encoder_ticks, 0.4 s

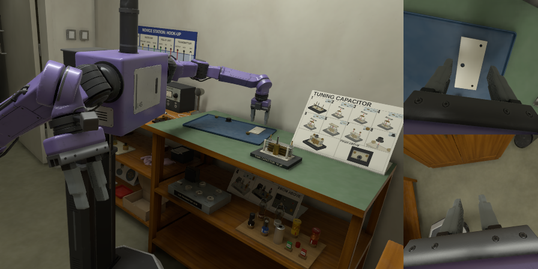R joints -49 47 -100 130 32 123 -29, 303 -551 200, 39 -14 -91, -33 -95 1, 31. L joints 71 82 102 68 53 93 37, 456 679 64, 4 17 -98, 98 -21 0, 65. Torso joints 754. Base. Camera 622 -971 511, -27 91 -32, 95 31 9
1487,2583,911,3529,2410,3449,1715,31,2854,2984,3207,2818,2655,3110,2465,65,754,0,0,2048

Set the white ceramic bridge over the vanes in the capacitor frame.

1487,2583,911,3529,2410,3449,1715,31,2816,2964,3186,2792,2700,3034,2497,65,754,0,0,2048
